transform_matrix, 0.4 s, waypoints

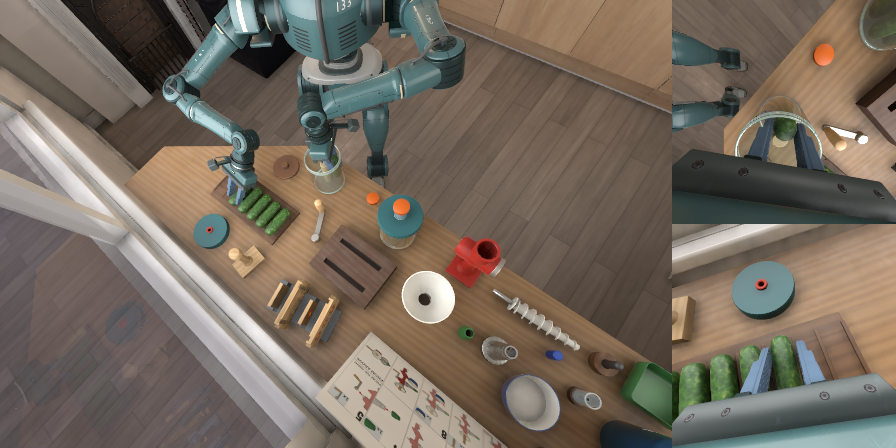R 512 -307 36, 46 -43 -77, -66 -75 3, 35. L 438 21 127, 1 8 -100, 100 -10 0, 29. Base. Camera 906 170 885, -33 -15 -93, -7 99 -14
right matrix: 0.593 -0.660 0.462 0.512 -0.498 -0.751 -0.434 -0.307 0.633 0.027 -0.774 0.036; gripper: 0.035
left matrix: 0.095 0.995 0.007 0.438 0.992 -0.096 0.077 0.021 0.077 -0.001 -0.997 0.127; gripper: 0.029
base: 0.000 0.000 0.000

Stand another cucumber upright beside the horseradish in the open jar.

right matrix: 0.592 -0.660 0.463 0.513 -0.497 -0.751 -0.434 -0.309 0.634 0.027 -0.773 0.033; gripper: 0.031
left matrix: 0.095 0.995 0.008 0.438 0.992 -0.096 0.077 0.021 0.077 0.001 -0.997 0.099; gripper: 0.025
